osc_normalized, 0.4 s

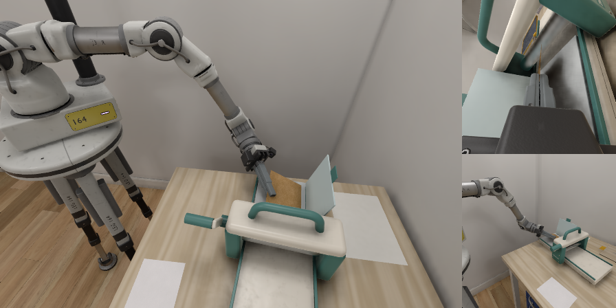R 535 397 84, 91 -34 -22, -32 -26 -91, 0. Camera 782 88 550, -61 45 -65, 60 80 -1

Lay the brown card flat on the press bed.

[0.000, 0.000, 0.000, 0.000, 0.000, 0.000, 0.66]
